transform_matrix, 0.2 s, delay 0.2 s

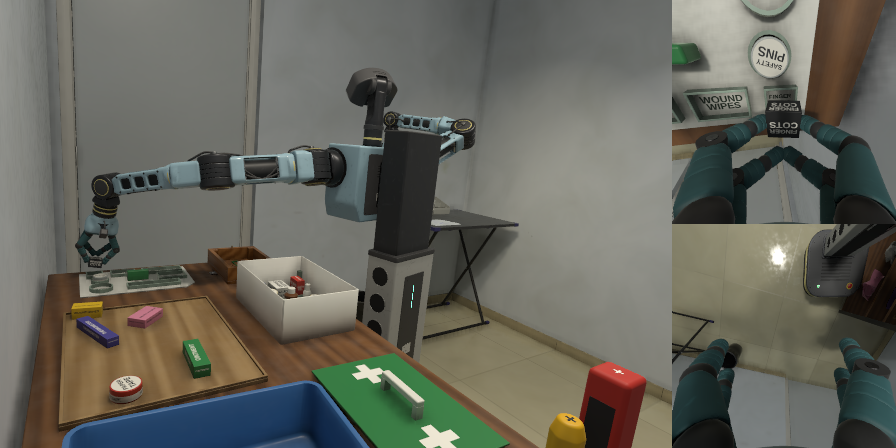R 263 -393 328, 0 0 -100, 0 100 0, 112, tips 19 -66 131, 19 66 131, -19 66 131, -19 -66 131. L 473 691 60, 27 10 -96, 27 95 17, 28, tips 18 21 130, 19 -23 131, -19 -6 126, -19 5 126. Base. Camera -815 1097 439, 66 -73 -19, -73 -68 8
right matrix: -1.000 -0.001 -0.002 0.263 -0.001 1.000 0.000 -0.393 0.002 0.000 -1.000 0.328; gripper: 0.112; thumb: 0.019 -0.066 0.131; index: 0.019 0.066 0.131; middle: -0.019 0.066 0.131; ring: -0.019 -0.066 0.131
left matrix: -0.925 0.266 0.271 0.473 0.301 0.949 0.097 0.691 -0.232 0.171 -0.958 0.060; gripper: 0.028; thumb: 0.018 0.021 0.130; index: 0.019 -0.023 0.131; middle: -0.019 -0.006 0.126; ring: -0.019 0.005 0.126
base: 0.000 0.000 0.000

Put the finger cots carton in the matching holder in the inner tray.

left matrix: -0.935 0.264 0.235 0.473 0.293 0.951 0.099 0.692 -0.198 0.161 -0.967 0.050; gripper: 0.013; thumb: 0.018 0.006 0.125; index: 0.019 0.003 0.121; middle: -0.019 0.003 0.121; ring: -0.019 -0.003 0.122
